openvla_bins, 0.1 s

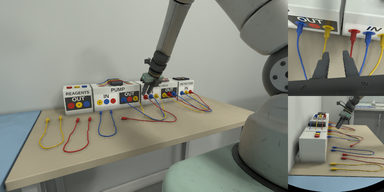R 11 -18 838, -32 74 60, 79 -15 60, 26. Camera 1072, 1 -97 -25

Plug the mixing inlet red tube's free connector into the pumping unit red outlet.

124 131 117 128 117 125 60
